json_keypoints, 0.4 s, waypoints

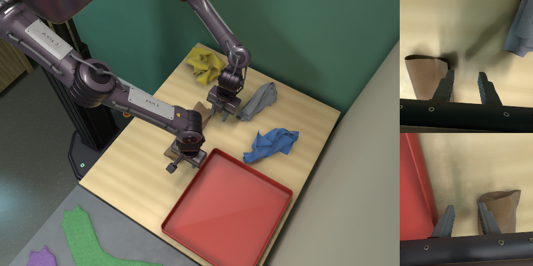R 515 -88 831, -8 9 -99, -100 0 8, 38. L 509 131 833, -8 -9 -99, 100 0 -8, 38. Base. Camera 799 -510 1957, -24 42 -88, 85 53 2
{"right": {"points": [524.4, -98.1, 950.2, 544.1, -87.5, 828.8, 486.0, -87.7, 833.3]}, "left": {"points": [517.9, 141.4, 952.2, 537.5, 130.9, 830.8, 479.9, 130.8, 835.3]}, "base": [0.0, 0.0, 0.000]}

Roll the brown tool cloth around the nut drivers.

{"right": {"points": [516.3, -99.3, 970.9, 544.5, -88.9, 850.8, 483.4, -89.1, 852.0]}, "left": {"points": [510.7, 141.5, 972.0, 540.3, 130.7, 851.8, 476.5, 130.6, 853.1]}, "base": [-0.1, -0.1, 0.000]}
